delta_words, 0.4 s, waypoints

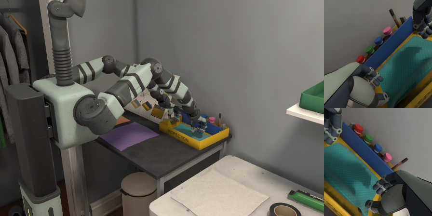R 174 693 1386, -11 99 8, 76 3 65, 25, tips 12 21 105, 18 58 105, 3 58 105, -11 58 102. L 67 689 1507, 7 99 -12, -76 -2 -65, 25, tips 12 -21 104, 18 -59 105, 3 -58 105, -11 -59 102. Base. Camera 757, 0 38 93, 100 0 0

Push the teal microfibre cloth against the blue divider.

R left 3 up 24 near 2 tipaway 1 tipright 1 open 6t500496500i500504500m500504500r500504500 L left 4 up 23 near 2 tipaway 1 tipright 1 open 8t500504500i500496500m500496500r500496500 B500500500
